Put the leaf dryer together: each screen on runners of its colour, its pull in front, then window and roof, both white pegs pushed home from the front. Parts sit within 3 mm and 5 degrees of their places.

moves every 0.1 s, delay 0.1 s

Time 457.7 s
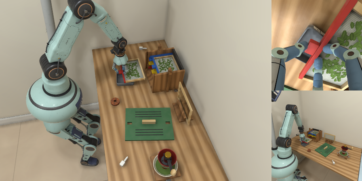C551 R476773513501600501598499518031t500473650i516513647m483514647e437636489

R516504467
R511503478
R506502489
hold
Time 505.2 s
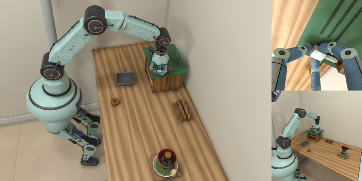C551 R534742483500600500598500519019t500481647i516506646m484505646e453647474

R509502500
R509501501
R508501502
hold
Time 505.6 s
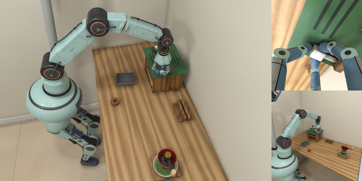C551 R537742483500600500598500518019t500481647i515505646m484505646e456650475

hold
hold
R507500501
R513500502
R516501503
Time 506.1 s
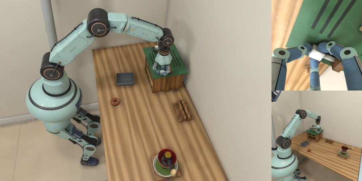C551 R539742484500600500598500518019t500480647i515503645m484504646e457651475

R517501504t500507497
R517501504t500513495
R516501503t500518493
R514501503t500522490
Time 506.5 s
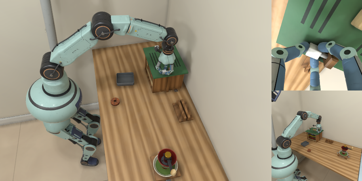C551 R543742485500600500598500518022t500475648i515503645m484503646e461656476

R513501502t500523489
R512501502
R513501502
R513501502t500506498
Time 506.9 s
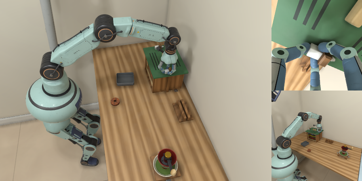C551 R546742485499600500598501518020t500478648i516503645m484504645e464660476

R510501501t500510497
R503501500t500515495
R496501498t500520493
R496501498t500521492
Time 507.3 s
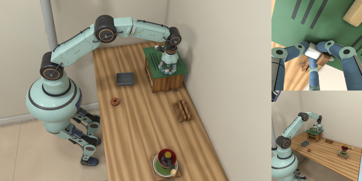C551 R547742485499600500598501518022t500475648i515501645m484502645e464660476

R499501499t500522490i489499496m511498496
hold
hold
Rt500488500i506504500m494503500
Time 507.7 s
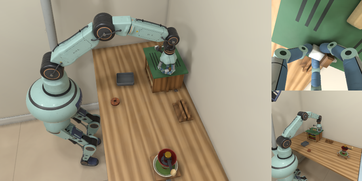C551 R545742485500600500598500518018t500482647i515506646m484507646e462657476

Rt500487501i508504500m492504500
Rt500488500i507504499m494504499
Rt500485501i507506500m493505500
Rt500485500i508507501m490506501
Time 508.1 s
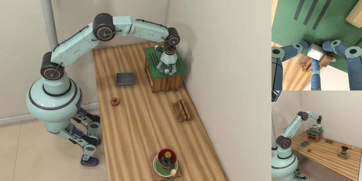C551 R546742485501600500598499518034t500472647i522509646m479509646e462657476

Rt500483500i511507502m489507502
Rt500483499i512507501m489507501
Rt500484499i511506501m489506501
Rt500492499i511507500m490506500
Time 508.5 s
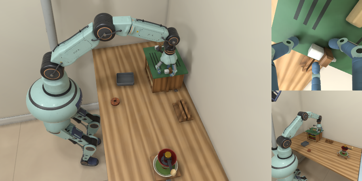C551 R546743485501600500598499518063t500453647i531516647m468516647e462657476

Rt500498500i511507500m490506500
Rt500502500i511507499m492505499
Ri509505499
R500499500i503502499m497503499
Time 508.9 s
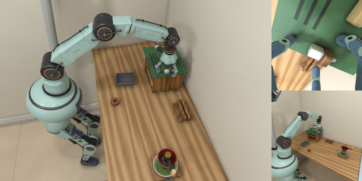C551 R546743485501600500598499518088t500446646i545525647m456523647e462657476

R499493500t500501500i499501500m499502500
R497485499
R493478499
R487474498
